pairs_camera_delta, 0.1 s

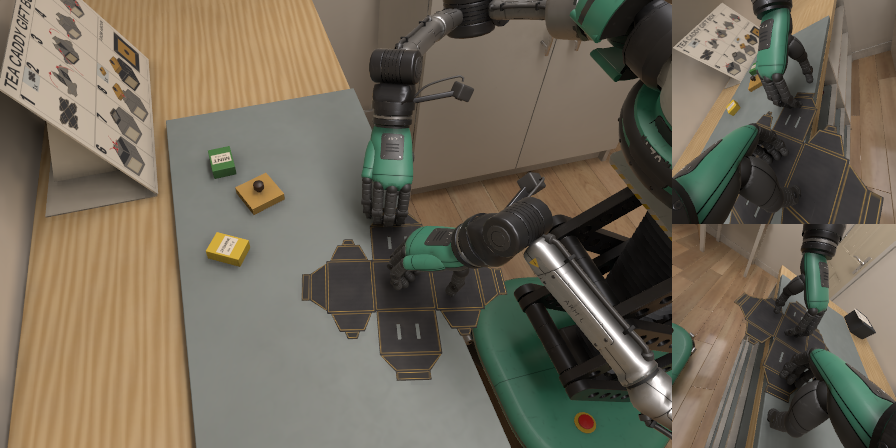R 99 -33 937, 2 59 81, -9 81 -59, 46, tips 15 16 124, 21 79 125, 4 77 125, -12 78 122, -27 80 110. L 142 81 841, 7 66 75, 82 39 -42, 45, tips 15 -16 125, 20 -76 126, 4 -77 125, -12 -78 122, -28 -80 109. Base. Camera 742, -2 -63 -77

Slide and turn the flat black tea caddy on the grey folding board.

R: position x=-2 y=-7 z=+12 rotation rx=+0.7 ry=+0.3 rz=-0.3 grip=+1 thumb thumb_x=-1 thumb_y=+0 thumb_z=+0 index index_x=+1 index_y=-2 index_z=+0 middle middle_x=-1 middle_y=+1 middle_z=+1 ring ring_x=+0 ring_y=+0 ring_z=+0 little little_x=-1 little_y=+1 little_z=+0 | L: position x=+11 y=-9 z=+14 rotation rx=-0.4 ry=+1.0 rz=-0.2 grip=+1 thumb thumb_x=+0 thumb_y=+0 thumb_z=+0 index index_x=+1 index_y=-1 index_z=+1 middle middle_x=+0 middle_y=-1 middle_z=+0 ring ring_x=+0 ring_y=+0 ring_z=+0 little little_x=+0 little_y=+0 little_z=+0 | base forward=+0 left=+0 turn_left=+0.0
